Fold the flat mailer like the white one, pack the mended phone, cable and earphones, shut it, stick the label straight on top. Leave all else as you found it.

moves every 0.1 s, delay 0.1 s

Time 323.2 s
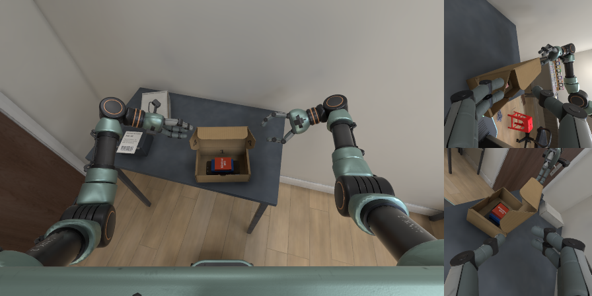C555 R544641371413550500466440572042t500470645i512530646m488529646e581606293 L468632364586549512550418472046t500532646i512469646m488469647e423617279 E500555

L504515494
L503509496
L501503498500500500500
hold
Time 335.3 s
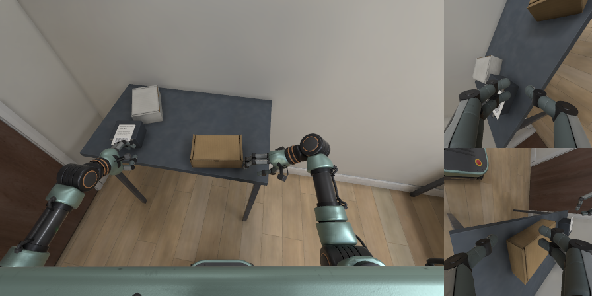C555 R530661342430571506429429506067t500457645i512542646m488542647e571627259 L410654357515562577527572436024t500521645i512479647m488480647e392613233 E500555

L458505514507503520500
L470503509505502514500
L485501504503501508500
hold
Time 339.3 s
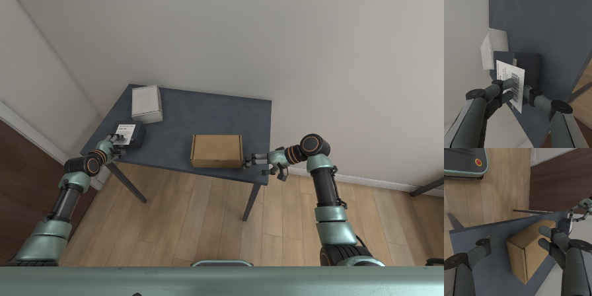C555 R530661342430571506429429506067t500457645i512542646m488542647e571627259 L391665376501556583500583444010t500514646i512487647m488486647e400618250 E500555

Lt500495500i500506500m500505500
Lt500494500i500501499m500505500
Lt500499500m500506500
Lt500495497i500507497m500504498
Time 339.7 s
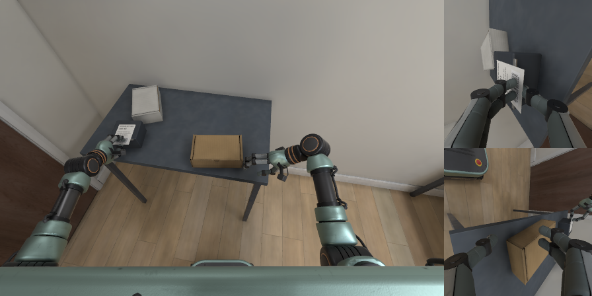C555 R530661342430571506429429506067t500457645i512542646m488542647e571627259 L391665376501556583500583444002t500509646i512491648m488491647e400618250 E500555

Lt500491495i500511496m500507496
Lt500486493i500513496m500510495
L500498499
L500496498t500488494i500512495
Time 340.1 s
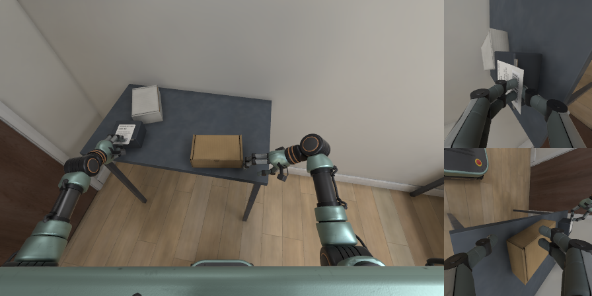C555 R530661342430571506429429506067t500457645i512542646m488542647e571627259 L391665376501556583500583444000t500508645i512492647m488492647e400618250 E500555

L500492496
L500488492
L500483485m500509496
L500478481t500491496
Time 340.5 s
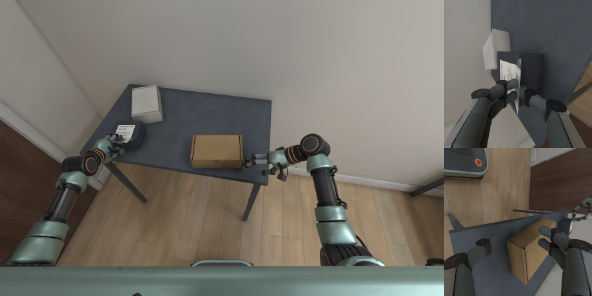C555 R530661341430571506429429506067t500457645i512542646m488542647e571627258 L391662375501556583500583444000t500505644i512493647m488493646e398617247 E500555

L500474478
L500471477
L500467476
L501465476
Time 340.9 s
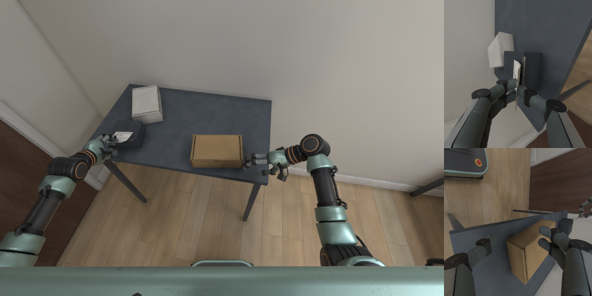C555 R530661342430571506429429506067t500457645i512542646m488542647e571627259 L390652367500556583500583444000t500506644i512493647m488493646e389611239 E500555

L501470480
L501479486
L501488493
hold
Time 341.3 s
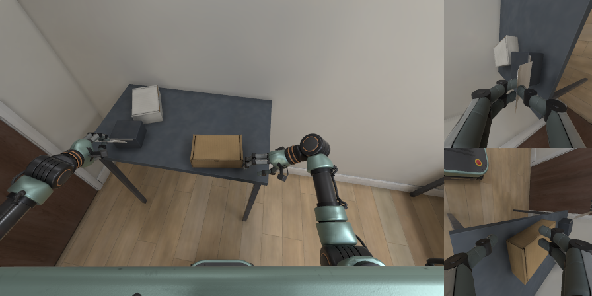C555 R530661342430571506429429506067t500457645i512542646m488542647e571627259 L390641359501556583499583444000t500506644i512493647m488493646e375596234 E500555

hold
hold
R500498502498503501500t500504500i500496500m500496500 L510495500498500502500
R499497505495506501500t500512500i500488500m500488500 L522491501495500504500m500510495
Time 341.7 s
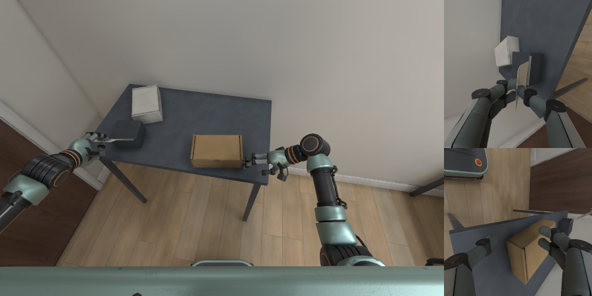C555 R530661342430571506429429506067t500457645i512542646m488542647e571627259 L391640359501556583500583444000t500506644i512493647m488493646e374594233 E500555

R499496510492509502500t500512500i500488500m500488500 L538484504492500506500
R498495513490512502500t500512500i500488500m500488500 L548480506489501507500
R498494515488514503500t500511500i500488500m500488500 L556476507487504505500
R497493516487515503500t500503500i500498500m500497500 L557476507485508503500
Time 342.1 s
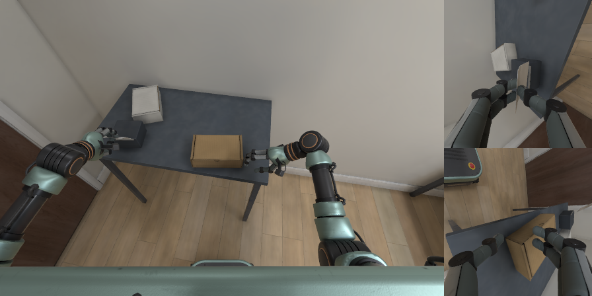C555 R530660346429570508433429521044t500469645i512530646m488530647e571626262 L403635360497564577494576436000t500506644i512493647m488493646e386608239 E500555

R497494515487514503500t500508498i500494499m500493498 L555480507486513501500
R496493516487514503500t500501500i500499500m500498500 L556483507487517498500
R497493515488514503500t500507499i500494499m500494499 L554493506488521496500
R496493515487515503500t500500501i500498501m500499501 L555501507490525494500
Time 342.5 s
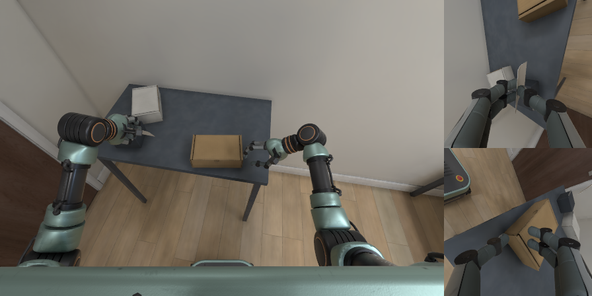C555 R528657352428569509442433547028t500477644i512523646m488522646e569624267 L426627363507578563481563425000t500506644i512493647m488493646e410622258 E500555

R496493515487514503500t500503499i500497499m500497499 L553508508493528493500
R496493516487514503500t500509497i500492498m500492498 L552512508496530491500
R496493516487514504500t500499501i500500501m500501500 L548513508499531490500
R496493516487514504500i500502501m500503501 L545513507501531489500
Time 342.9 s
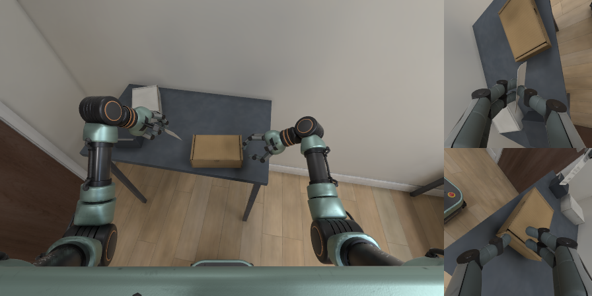C555 R526655359427567511457442569020t500482644i512519645m488518645e567622273 L449630366535582546458558430000t500506644i512493647m488493646e425622271 E500555

R496493515487513504500 L541511507504530489500
R497493515487513503500 L540511507506530489500
R497493516487514503500 L540511507508530489500
R496493516487514503500 L539510506509529489500t500492496
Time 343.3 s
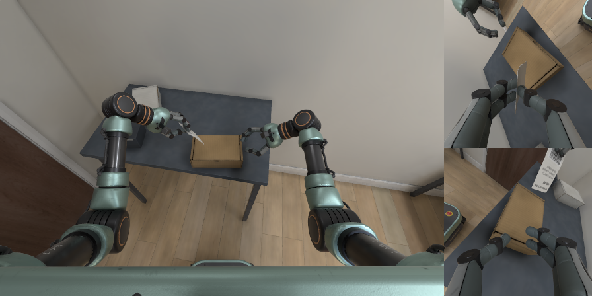C555 R525652366426566513475455586025t500479646i512521646m488520646e566619279 L467635369563573527442568455000t500506644i512493647m488493646e431619278 E500555

R496493516487513504500 L536510506510528488500
R496494515487513504500 L534509506510527488500
R497495511490510503500 L527507504509521491500
R498496507493507502500 L519504502507514494500
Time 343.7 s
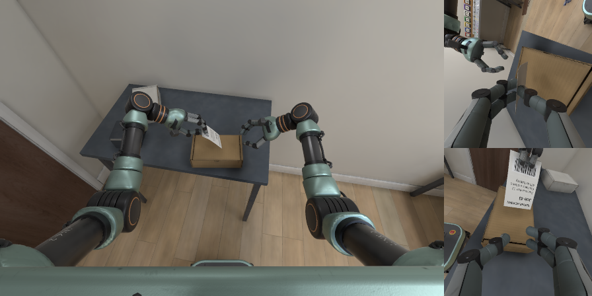C555 R523650373425564515494472596025t500478646i512521646m488521646e565616284 L483639372581558506443581488000t500506644i512494647m488493646e437613288 E500555

R499497503 L510502500504507497500
hold
R500498499500500500500 L499499498500500500500
L499499498
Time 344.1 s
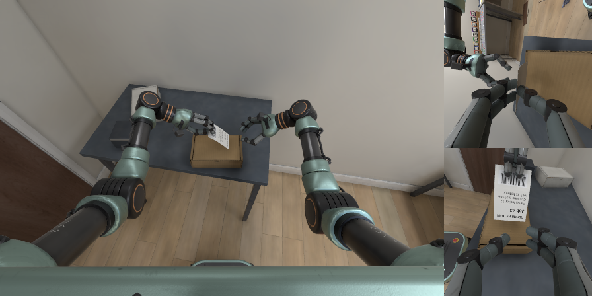C555 R523649375425564515501478597025t500478646i512521646m488521646e564614286 L489640372585553499447585501000t500506644i512494647m488493646e439609293 E500555

L500501499
L502506499
L504512498499500500500
L505515498
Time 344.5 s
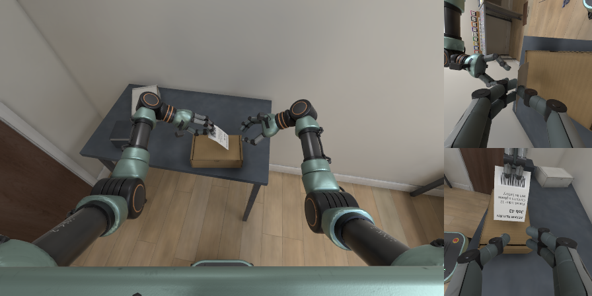C555 R523649375425564515501478598025t500478646i512521646m488521646e564614286 L489642372585553499447585500000t500506644i512494647m488493646e440609293 E500555

L505515498499500500500
L503512498
L500510498
L494511499500500501500
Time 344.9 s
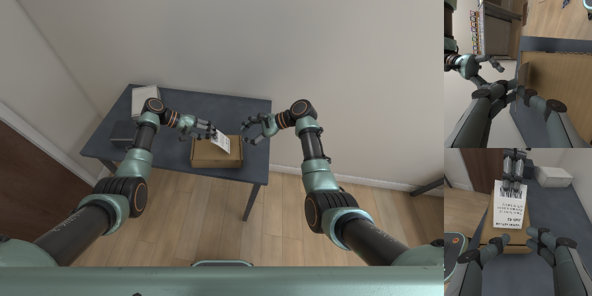C555 R523649375425564515501478598025t500478646i512521646m488521646e564614286 L491648372585553498447585499000t500506644i512494647m488493646e441609294 E500555

R498499498 L488513499500500502500
R491502498 L488513499500500503500
R482506499 L491512499500500503500
R478508499 L493511499
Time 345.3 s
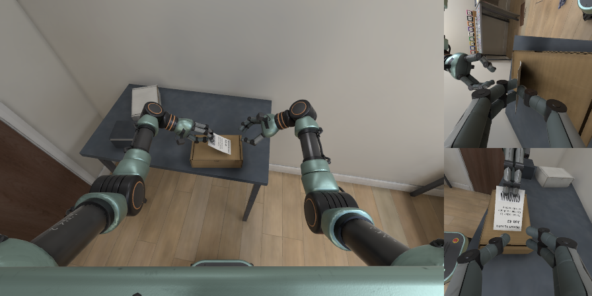C555 R521650375425564515501478598025t500478646i512521646m488521646e564615286 L487653372584555497445584499000t500506644i512494647m488493646e439608294 E500555

R477508499 L493511498500500503500
R475509499 L494512498501500504500
R472510499 L496512499501500504500
R470513499 L499510499500500503500
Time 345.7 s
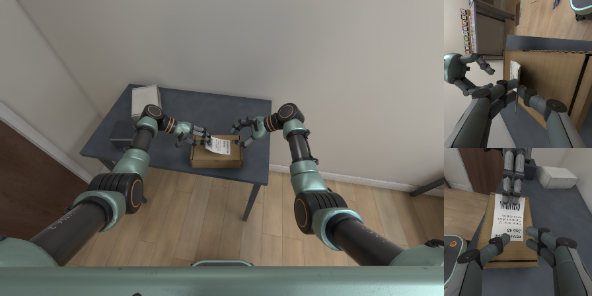C555 R512654375425564515501478598025t500478646i512521646m488521646e557615286 L484659372581558497442581499000t500506644i512494647m488493646e439607295 E500555

R470516499 L500505499500500503500
R477518499 L501502498
R486516499
R494513499
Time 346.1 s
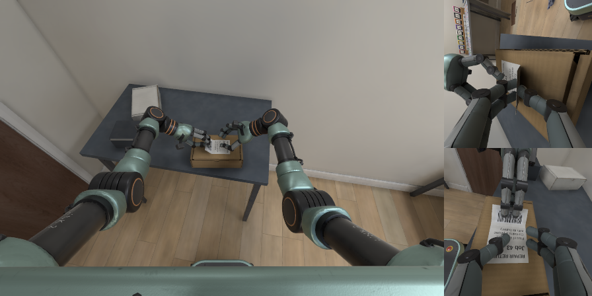C555 R501660375425564515500478598025t500478646i512521646m488521646e550613287 L484662372579561498439579499000t500506644i512493647m488494646e439606296 E500555

R498510499
R500510499t500499500
R501509499
R501509498
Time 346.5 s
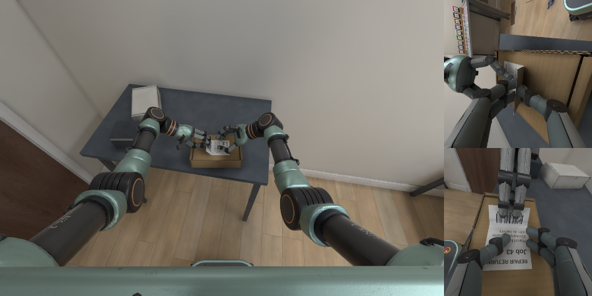C555 R498664376424563515501478598025t500479645i512521646m488520646e549612289 L484663372579561498439579499000t500507645i512494646m488494646e439607296 E500555

R501509498500501499500t500499501m500501501
hold
Rt500498501
L500500500
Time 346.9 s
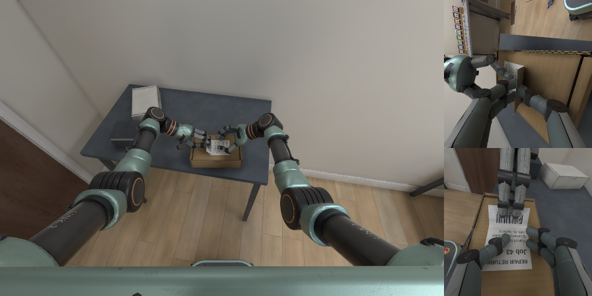C555 R498664376424563516501477597025t500479645i512521646m488521646e550612289 L484663372579561498438579499000t500507645i512495646m488494646e439606297 E500555

hold
hold
Lt500492497i500509496m500510495
Rt500497502m500502501 Lt500493497i500508496m500509495
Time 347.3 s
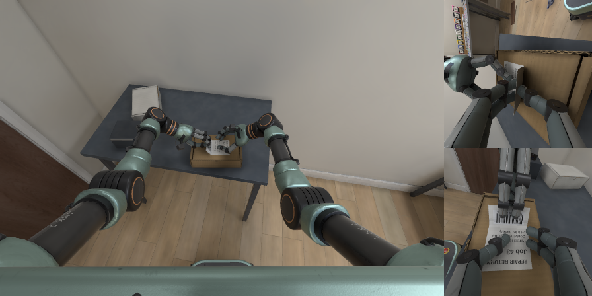C555 R499664376424563516501477597025t500479645i512521646m488520646e550612290 L484663373579561498439579500000t500507644i512495646m488494646e439606297 E500555

Lt500497499i500503499m500504498
Lt500501500i500499500m500499500
Lt500502500i500498500m500498500
Rm500502501 Lt500503500i500497500m500497500
Lt500504500i500496500m500496500
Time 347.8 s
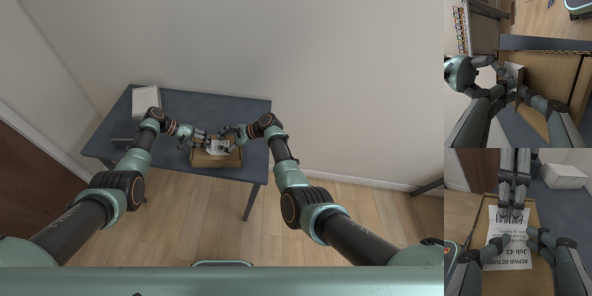C555 R499664376424563515501478597025t500479645i512521646m488521646e550612290 L484662373579561498439579500000t500508645i512493647m488492646e439606298 E500555

Rt500496502 Lt500508500i500492500m500493500
Rm500502502 Lt500510501i500493500m500494501
Lt500510501
Lt500508501
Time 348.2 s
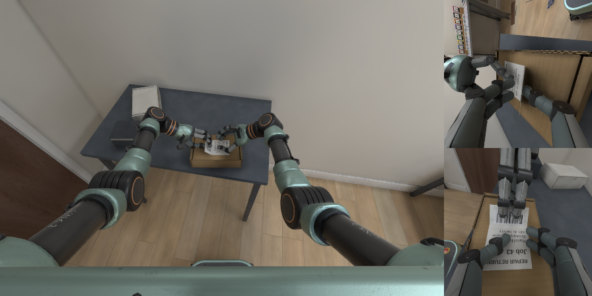C555 R499664376424563516501477597025t500479646i512521646m488520647e550612290 L484662373579561498439579500012t500516644i512486647m488486646e439606298 E500555

Rt500496501m500503501 L501500500500500501500t500506501m500499500
L500499500500500505500t500504502
Rt500495501 L498498500500500511500
Rm500504501 L497498500500500515500
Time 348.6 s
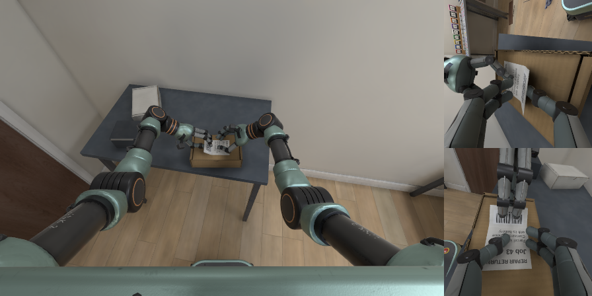C555 R499664377424563516501477597025t500478645i512521646m488520647e550612290 L484662373576565498435576500018t500520645i512485647m488485647e440606297 E500555

L497498500500500516500t500502501
L496499500500500517500
Rm500505501 L496498500500500516500t500501500
L495498500500499512500t500501500
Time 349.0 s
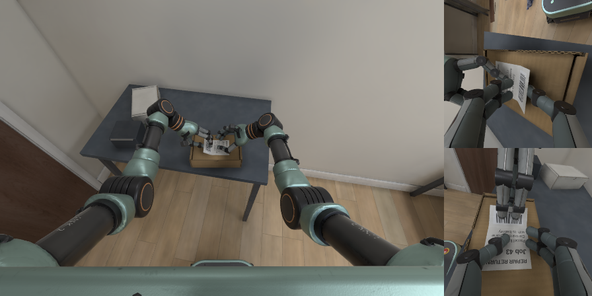C555 R498664376424563516501477597026t500478645i512521646m488521647e549612290 L484662372560580498420560500018t500520646i512484647m488484646e444608295 E500555

Rm500501500 Lt500501500
Rt500495502m500498499 Lt500500499
Lt500499499
hold
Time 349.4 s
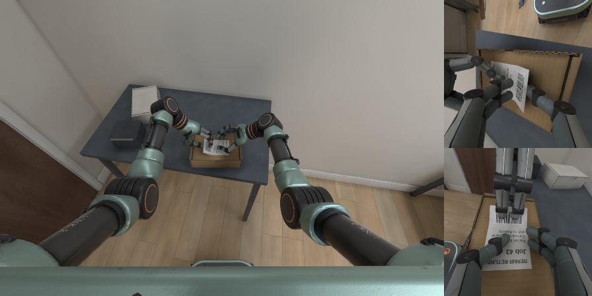C555 R498664376424563515502478598026t500478645i512521646m488523647e549612289 L483662372554584498416554499018t500519646i512484647m488484646e447609294 E500555

Lt500498500
Rm500499500
Rt500494503
R501509498
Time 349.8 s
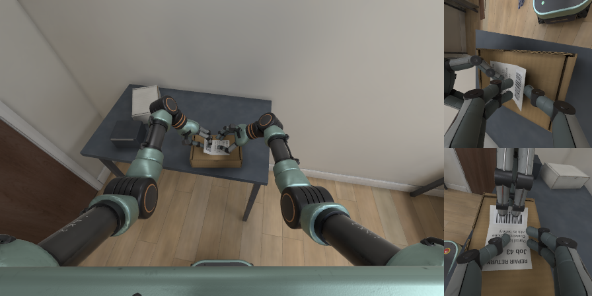C555 R499664376424563515501478598026t500479645i512521646m488522647e550612290 L482662373553584498416553499016t500518646i512484647m488484646e447609294 E500555

hold
L500500501
L500501502
L500501502
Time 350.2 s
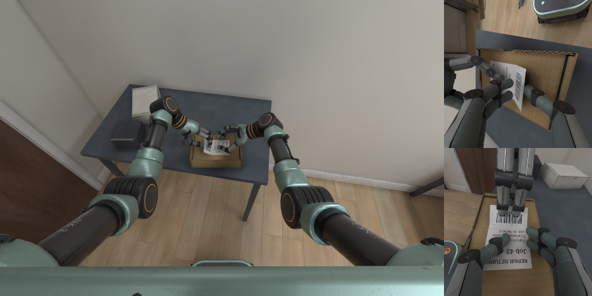C555 R499664376424563515501478598025t500479646i512521646m488521647e550612290 L483662373554584498416554499016t500517646i512484647m488484646e447608295 E500555

Rt500493502
hold
hold
L493500500t500505500i500495500m500495500
L486499500
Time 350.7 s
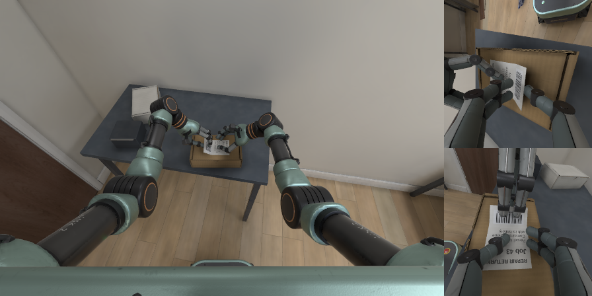C555 R499664376424563515501478598026t500478646i512521646m488521647e550612290 L483662373554584498416554499016t500518646i512484647m488484646e447608295 E500555

L481498500497496499500
L480496500493491497500m500498500
L484493499486481494500i500499500
Rt500493501 L489490498480473492500
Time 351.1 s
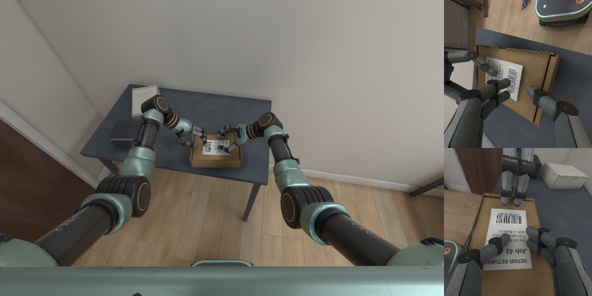C555 R499664377424563515501478598026t500478646i512521646m488521647e550612290 L475661373556583498418555488025t500522646i512480647m488480647e443608295 E500555

L496490497476468491500
L501490497475466490500
L506492496475466490500
L508493496476467490500
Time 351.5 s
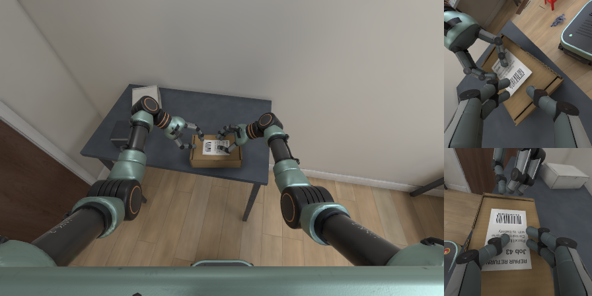C555 R499664376424563515501478598026t500478645i512521646m488521646e550612290 L474656372567574500442552437026t500522646i512479647m488479647e438610293 E500555

L509493496476467490500
L511494496477468490500
Rt500493503 L518498497481474492500
L525503497486481494500
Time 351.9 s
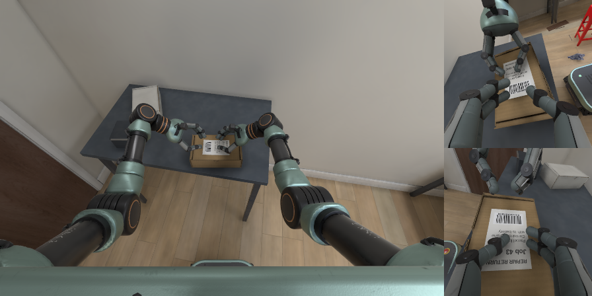C555 R499664377424563515501478598026t500478645i512521646m488521646e550612290 L479654370575566509484531406026t500522646i512479647m488479647e437615286 E500555

L528511498492489497500
L526520499
Rt500493502 L518524500
L509523500
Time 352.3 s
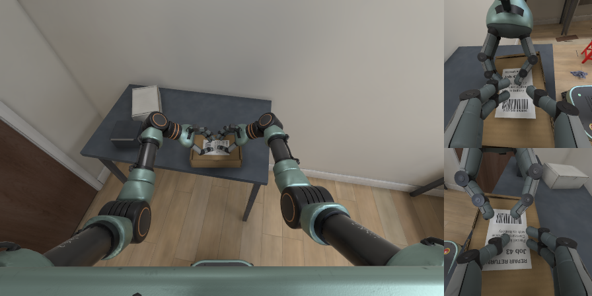C555 R498664377424563515501478598026t500478645i512521646m488521647e550612290 L489659370576564513498522402026t500522646i512479647m488479647e443618283 E500555

R501508498t500494502 L502517501
R502507498 L499511500
R505506498 L495507500
R510506497 L490506500
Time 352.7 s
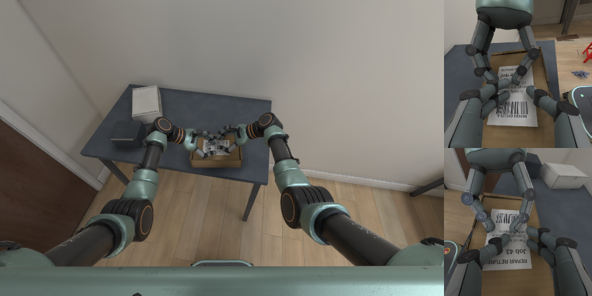C555 R499664377424563515501478598025t500478645i512521646m488521647e550612290 L491664370576563513498522402025t500522645i512479647m488479646e444617284 E500555

R515506496 L485506501
R517507494 L482506502m500499500
R518507492 L482506505
R518507490 L482506507
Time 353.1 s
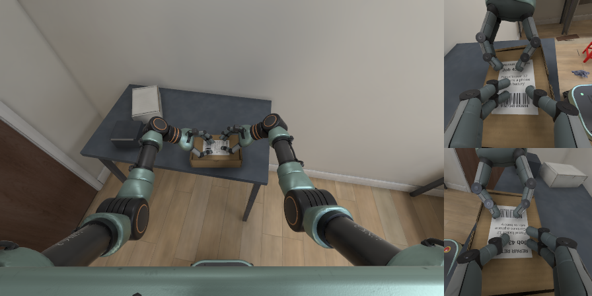C555 R503664376424563516502478597026t500478646i512521646m488521647e552613289 L486664371577563513498522403024t500521645i512479647m488479646e441617285 E500555

R518506491 L482506505m500499501
R517506492 L483506499
R516506493 L484506494t500502501
R514506492t500494501 L486506490
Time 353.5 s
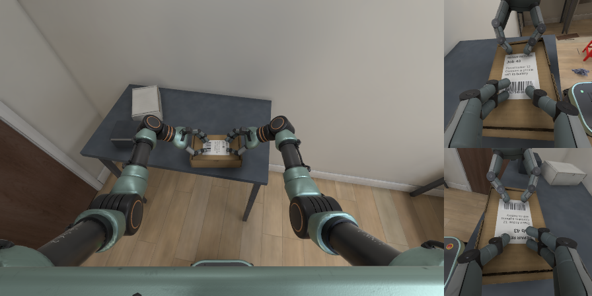C555 R509664373424563516502478597025t500478646i512521646m488521647e555616285 L480664372576563513498523403025t500521645i512479647m488477647e438615286 E500555

R511504493 L489504491t500503501m500502500
R507501495 L493501494t500504501
R505496496 L495496496t500505501m500504499
R507489495 L493489495t500504501
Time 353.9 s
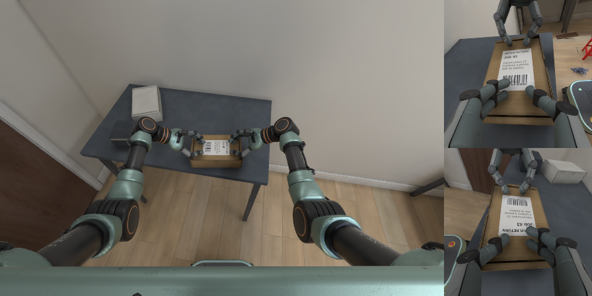C555 R512664371424564516502478597027t500477646i512521646m488521647e557617282 L477664370576564513498522403026t500521645i512479647m488477647e436617283 E500555

R518478495 L482477493
R530468494t500503499 L470468490t500499500m500500499
R539463494t500504499 L461463487m500499500
R544461494t500504499 L456462486m500499500
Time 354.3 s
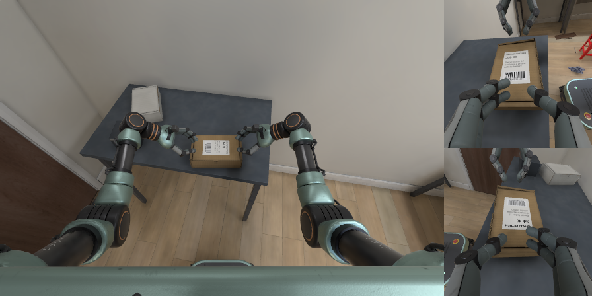C555 R521655369425564516501478597029t500474646i512521646m488521647e562619280 L468655367575564513498522402027t500524646i512479647m488480646e431618280 E500555

R540466496 L461467488
R531474496 L469474491
R517485497t500501500 L483485494
R507494498
